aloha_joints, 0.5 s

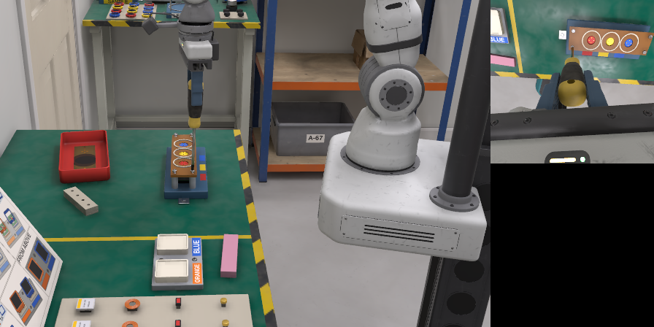R joints -10 6 124 0 50 166, 444 70 231, 1 0 -100, 42 -91 0, 31. Torso joints 499. Base. Camera 135 1241 691, 15 -88 -45, -98 -19 4
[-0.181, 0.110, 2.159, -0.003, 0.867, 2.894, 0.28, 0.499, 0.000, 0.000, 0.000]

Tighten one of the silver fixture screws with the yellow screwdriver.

[-0.171, 0.107, 2.148, 0.003, 0.881, 2.034, 0.00, 0.500, 0.000, 0.000, 0.000]
